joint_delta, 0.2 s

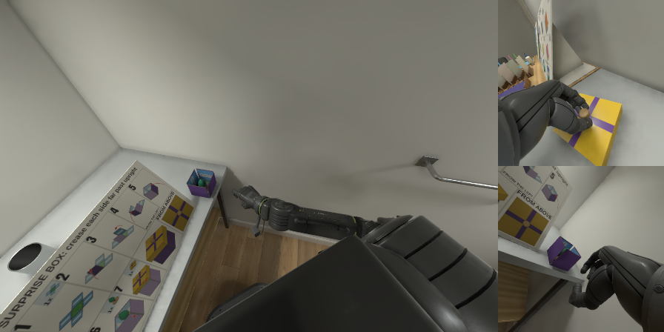R joints -3 49 -40 125 -21 -36 61, 432 -140 97, 47 17 -87, 81 30 50, 11, tips 14 23 90, 14 56 92, 5 36 62, -8 34 56, -18 33 50. L joints 49 76 -112 41 68 -37 140, 243 825 42, 22 29 -93, 64 -77 -8, 14, tips 13 -25 105, 20 -51 106, 6 -52 105, -8 -34 55, -18 -33 50. Torso joints 779. Base. Head -26 49. Camera 122 -33 667, 59 -29 -75, -44 -90 0

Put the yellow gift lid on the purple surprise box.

R501500499500501499499501t500500500i501500499m500500499r500500500l500500499 L498496500495504501498486t499497499i499503499m499501500l500500500 B500500500 E500500
